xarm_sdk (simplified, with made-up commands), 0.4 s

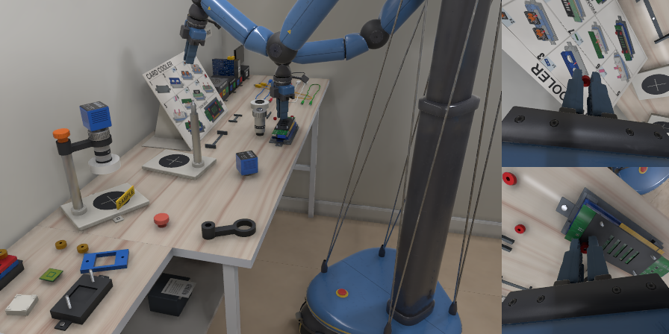R 432 175 61, 0 -1 -100, -99 14 0, 12. L 600 461 286, 31 15 -94, -94 18 -28, 13. Base. Camera -806 1163 646, 74 -50 -45, -57 -82 -2
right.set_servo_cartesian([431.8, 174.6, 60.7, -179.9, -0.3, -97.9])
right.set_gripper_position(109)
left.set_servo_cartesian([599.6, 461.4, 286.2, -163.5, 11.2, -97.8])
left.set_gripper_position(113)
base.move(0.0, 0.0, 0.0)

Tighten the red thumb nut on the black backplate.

right.set_servo_cartesian([432.1, 174.7, 60.3, -179.9, -0.4, -149.2])
right.set_gripper_position(0)
left.set_gripper_position(0)
base.move(-0.1, 0.0, 0.0)
